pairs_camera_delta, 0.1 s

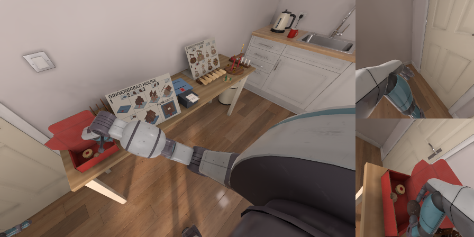R -418 114 723, -3 38 92, -99 -10 1, 26, tips 24 26 134, 25 89 135, 9 56 79. L -614 412 451, -21 18 96, 88 -39 27, 119, tips 21 14 152, 30 -130 154, 6 -130 154. Base. Camera 1507, 0 -66 -76

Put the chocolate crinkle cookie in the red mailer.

R: position x=-31 y=+3 z=+16 rotation rx=-0.5 ry=+1.9 rz=-1.6 grip=-16 thumb thumb_x=+0 thumb_y=+4 thumb_z=-1 index index_x=+1 index_y=-4 index_z=-1 middle middle_x=+0 middle_y=-1 middle_z=+1 | L: position x=+0 y=-1 z=+0 rotation rx=+0.1 ry=+0.1 rz=+0.0 thumb thumb_x=+0 thumb_y=+0 thumb_z=+0 index index_x=+0 index_y=+0 index_z=+0 middle middle_x=+0 middle_y=+0 middle_z=+0 | base forward=+0 left=+0 turn_left=+0.0
